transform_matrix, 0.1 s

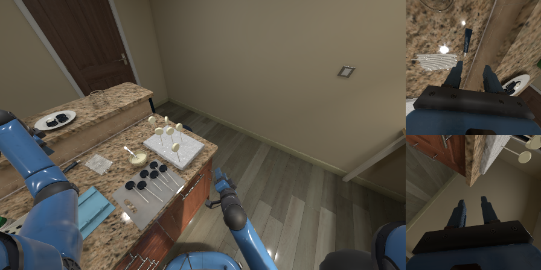R 462 -98 998, 94 8 -33, 21 63 74, 36. L 533 714 1121, 26 28 -92, 46 81 37, 48. Base. Camera 114 -4 1594, 72 -1 -69, -2 -100 0
right matrix: -0.272 0.209 0.939 0.462 0.769 0.634 0.081 -0.098 -0.579 0.744 -0.333 0.998; gripper: 0.036
left matrix: -0.850 0.457 0.263 0.533 0.520 0.808 0.278 0.714 -0.086 0.373 -0.924 1.121; gripper: 0.048
base: 0.000 0.000 0.000

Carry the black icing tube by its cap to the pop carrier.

right matrix: -0.271 0.209 0.940 0.461 0.768 0.635 0.080 -0.096 -0.580 0.743 -0.333 0.999
left matrix: -0.849 0.456 0.266 0.532 0.520 0.809 0.275 0.716 -0.089 0.372 -0.924 1.120
base: 0.001 -0.001 -0.011
